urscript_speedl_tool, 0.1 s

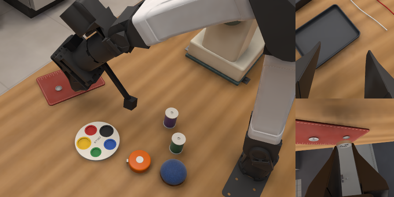R -121 545 460, -61 75 25, -38 0 -92, 23. L -306 470 -104, -21 71 67, 98 14 15, 75. Camera 596, 6 79 62, 100 -7 0

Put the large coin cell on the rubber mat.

speedl(in_tool([-0.005, -0.048, 0.073, 0.00, 0.03, 0.01]), a=5) # right
rq_move(184) # right
speedl(in_tool([0.000, 0.000, 0.000, 0.00, 0.00, 0.00]), a=5) # left
rq_move(0) # left
